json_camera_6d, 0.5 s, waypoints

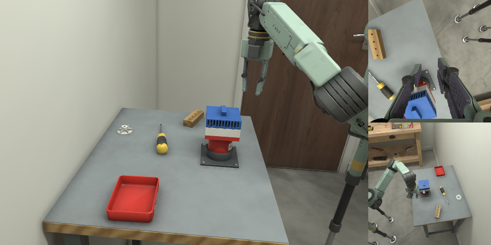R 215 -113 937, -3 90 43, 90 21 -38, 32. Base. Camera 473, 4 -90 -43
{"arm": {"position": [0.215, -0.113, 0.937], "rotation": [0.436, -0.376, 0.818, 0.899, 0.214, -0.381], "gripper": 0.032}, "base": [0.000, 0.000, 0.000]}

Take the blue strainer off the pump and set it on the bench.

{"arm": {"position": [0.111, -0.080, 0.813], "rotation": [0.070, -0.423, 0.903, 0.997, 0.063, -0.048], "gripper": 0.032}, "base": [0.000, 0.000, 0.000]}
